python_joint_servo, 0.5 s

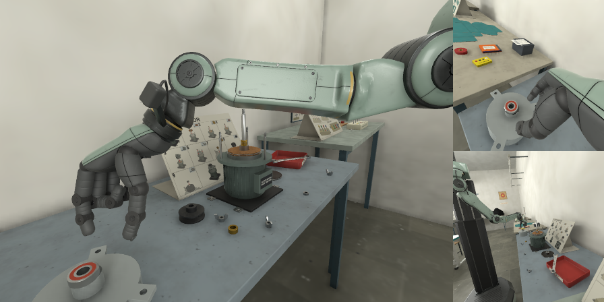R joints -111 33 64 13 -58 12, -251 658 154, -33 -8 -94, -21 98 -1, 34, tips 20 19 149, 19 93 150, 8 53 89, -13 48 80. Torso joints 705. Base. Camera -434 366 337, 88 42 -24, 42 -91 -4
arm.servo_j([-1.931, 0.583, 1.109, 0.218, -1.011, 0.212])
arm.gripper.move(0.034)
arm.move_thumb(0.020, 0.019, 0.149)
arm.move_index(0.019, 0.093, 0.150)
arm.move_middle(0.008, 0.053, 0.089)
arm.move_ring(-0.013, 0.048, 0.080)
torso.move(0.705)
base.move(0.000, 0.000, 0.000)

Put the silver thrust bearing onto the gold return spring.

arm.servo_j([-1.977, 0.635, 0.977, 0.192, -0.912, 0.251])
arm.move_thumb(0.020, 0.018, 0.149)
arm.move_index(0.019, 0.092, 0.150)
